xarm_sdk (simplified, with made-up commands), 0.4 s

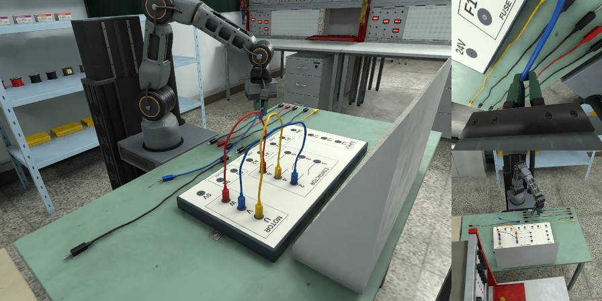R 391 180 100, -4 4 -100, -65 -76 0, 12. Base. Camera 906 -589 431, -59 66 -46, 76 64 -5
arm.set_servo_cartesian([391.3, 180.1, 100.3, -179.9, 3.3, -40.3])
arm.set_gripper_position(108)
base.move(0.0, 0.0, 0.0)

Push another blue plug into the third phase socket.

arm.set_servo_cartesian([461.4, 206.3, 101.0, -179.7, -10.0, -28.5])
arm.set_gripper_position(0)
